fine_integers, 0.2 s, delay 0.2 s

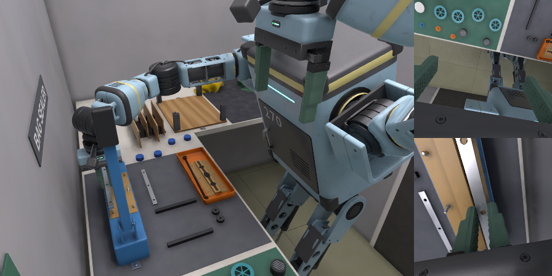R 621 -120 952, 0 -1 -100, 100 1 0, 13. L 335 289 1344, 0 0 -100, 0 -100 0, 110. Base. Camera 592 634 1529, -31 -79 -53, -93 37 -1
62061,-12008,95217,22119,22276,-91,1323,33455,28947,134411,-31411,-7,-1,11000,0,0,0

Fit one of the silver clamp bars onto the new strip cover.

62216,-12053,93218,22138,22280,-132,0,33481,28934,134385,-31411,-7,2,11000,-6,-8,1
